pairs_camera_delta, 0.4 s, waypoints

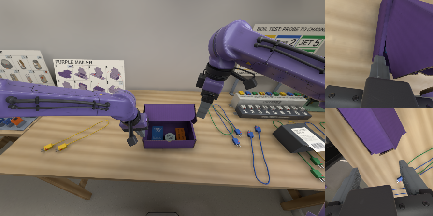R 148 -6 429, -6 72 69, 39 -62 68, 80. L -87 111 519, 16 58 80, 99 -10 -12, 0. Base. Head 0 43. Camera 524, 0 -73 -68

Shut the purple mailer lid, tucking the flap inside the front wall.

R: position x=-58 y=-6 z=+5 rotation rx=-0.2 ry=-12.7 rz=-16.4 grip=+10 | L: position x=+0 y=+4 z=+3 rotation rx=-0.6 ry=-0.2 rz=+0.3 | base forward=+0 left=+0 turn_left=+0.0
